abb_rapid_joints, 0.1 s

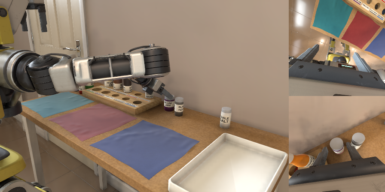R joints 104 59 -117 109 -141 70 95, 553 -353 82, 67 -37 -64, -49 -87 0, 60. L joints 132 31 -72 102 139 -115 89, 260 103 375, 0 0 -100, 0 -100 0, 110. Torso joints 333. Base. Camera -367 -769 426, 82 47 -33, 50 -87 0
T_ROB_R: MoveAbsJ [103.9,59.2,-117.2,109.5,-141.0,69.9,95.1], vmax, fine, tool0;
T_ROB_R: g_MoveTo 60.2;
T_ROB_L: MoveAbsJ [132.0,30.7,-71.9,102.2,138.6,-114.8,89.3], vmax, fine, tool0;
T_ROB_L: g_MoveTo 110.0;
Set_torso [333.0];
Set_base [0.0,0.0,0.0];

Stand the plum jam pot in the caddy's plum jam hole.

T_ROB_R: MoveAbsJ [101.5,57.8,-117.3,105.1,-142.1,66.7,95.0], vmax, fine, tool0;
Set_base [-0.1,0.0,0.0];
